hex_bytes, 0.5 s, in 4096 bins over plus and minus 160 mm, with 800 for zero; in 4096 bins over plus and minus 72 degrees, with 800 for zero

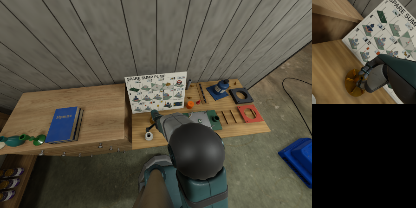R -11 747 271, 0 100 0, -26 0 96, 13, tips 15 30 124, 24 59 126, 6 58 125. Base. Head 83 62. Camera 1635, 0 88 47, 100 0 0

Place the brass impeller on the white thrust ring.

58F7563ED7FD802899FFF8018357E67FD7E07EE8057E07EA800800800800800
